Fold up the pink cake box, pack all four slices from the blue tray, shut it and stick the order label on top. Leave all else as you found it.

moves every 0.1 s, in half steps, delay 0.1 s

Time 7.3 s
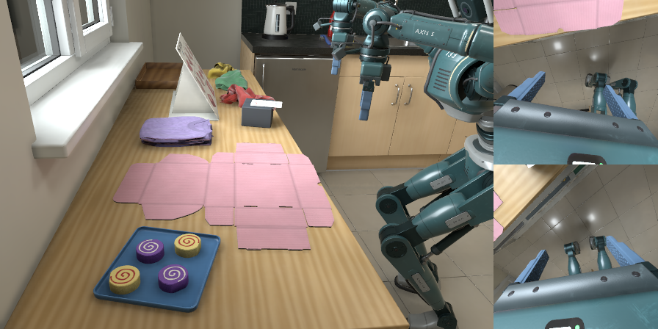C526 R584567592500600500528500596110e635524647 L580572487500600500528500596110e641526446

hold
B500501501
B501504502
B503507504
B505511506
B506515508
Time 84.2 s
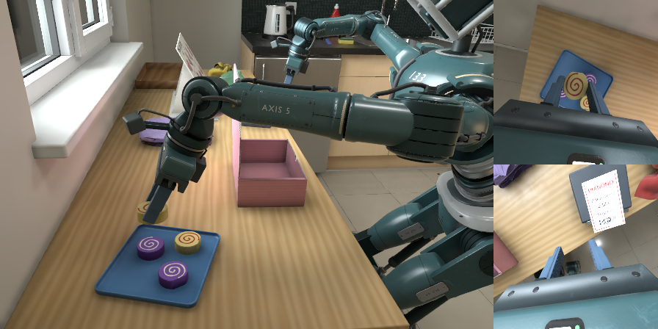C526 R538584573476597505522500598050e615530611 L466585389456590494487500599042e561539372

L600456572e545492470
L600458572e540496475
L600458572e533496481
L599458570e522492489
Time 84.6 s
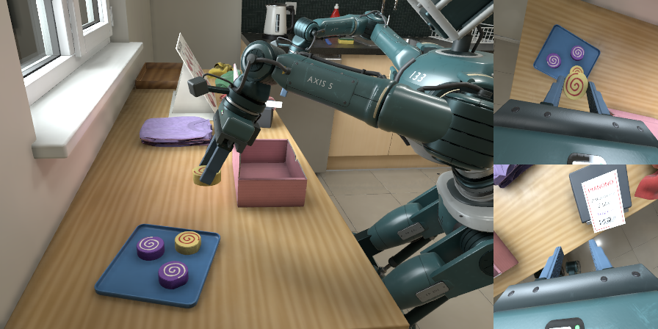C526 R538584573476597505522500598050e615530611 L488575405456589495488500599042e571538364

L602458572500502498500e515488495
L598462573e507482503
L585476578502502498500e496474511
L563496582e482466522
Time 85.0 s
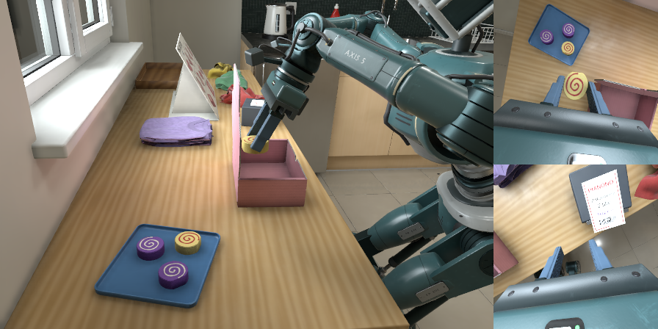C526 R538584573476597505522500598050e615530611 L511566423455589495489500599042e575534364

L535528593e461460539
L510560600501502496500e443460557
L494576604
L490580605
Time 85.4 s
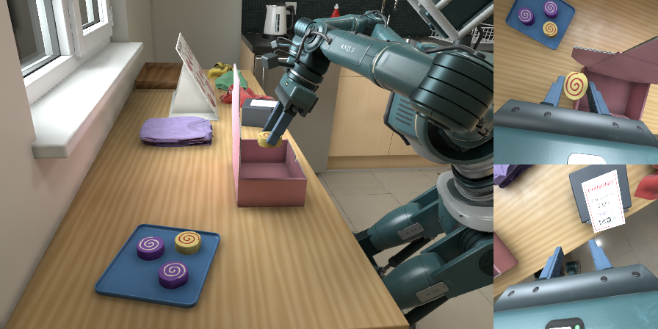C526 R538584573476597505522500598050e615530611 L515574441456590495489500599042e568527371

L490578605502502500500
L490574596502504500500
L491558574e452500572
L494538548
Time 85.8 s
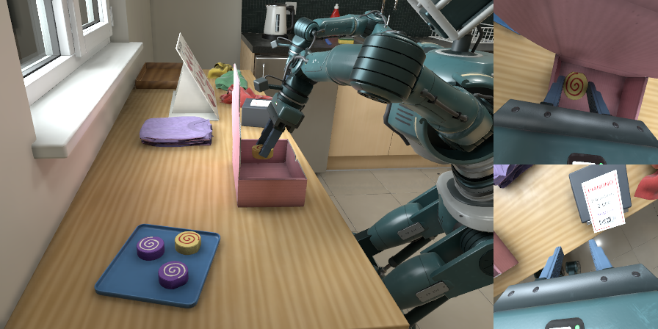C526 R538584573476597505522500598050e615530611 L513590461456590496491501600042e552524390

L497518525
hold
hold
hold
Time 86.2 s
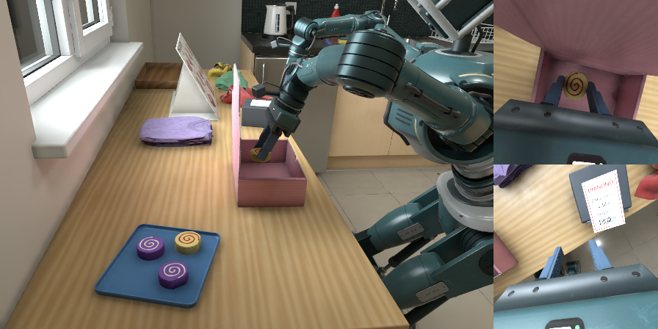C526 R538584573476597505522500598050e615530611 L512593466456590496491500600042e548524396

L500522500
L500546500
L500566500
L500572502
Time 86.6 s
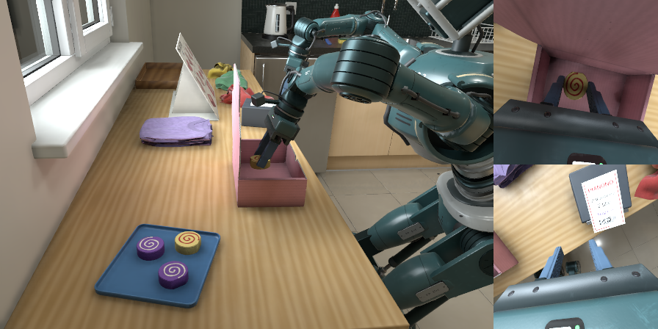C526 R538584573476597505522500598050e615530611 L512602466456590496491500600042e545528398

L502568502e483526516
L502556500
L500538500500500500500
L500524500
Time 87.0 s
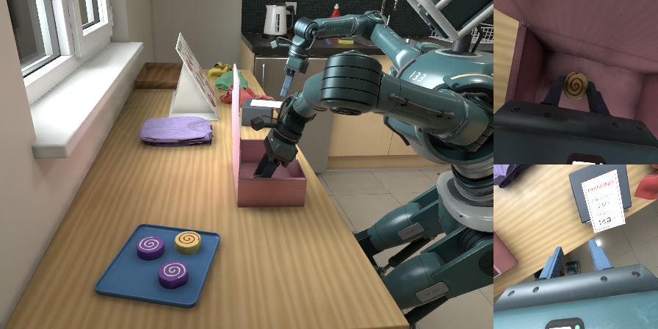C526 R538584573476597505522500598050e615530611 L512614466456590496492500600042e543533400

L500510500
hold
hold
L500502500500500498523
hold
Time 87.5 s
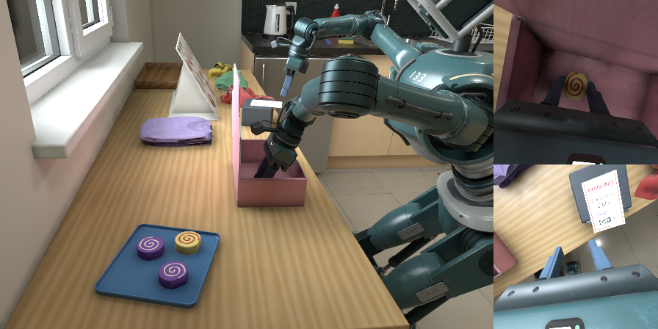C526 R538584573476597505522500598050e615530611 L512615466456590496492500600045e542534400

L500502500500500500500
hold
hold
hold
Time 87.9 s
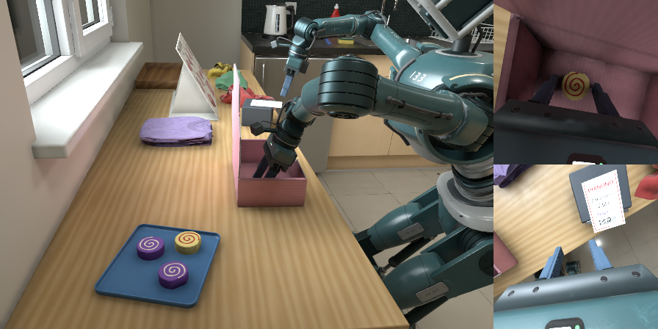C526 R538584573476597505522500598050e615530611 L512616466456590496492500600065e542534401

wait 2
L500478500
L500440500
L500412500e523456485
L498404500e526452486
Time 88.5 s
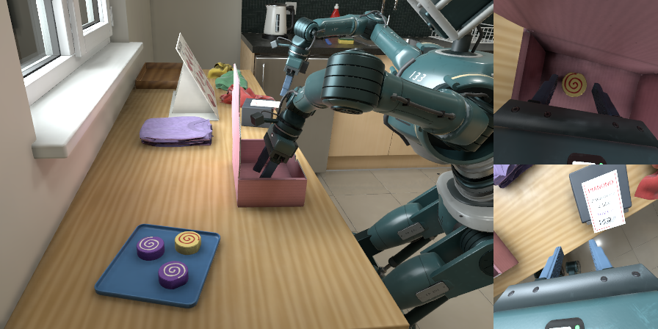C526 R538584573476597505522500598050e615530611 L512607466456590496492500600065e543532399

L495418495e523464485
L489440486
L480444472500500498500
L468426456501500496500
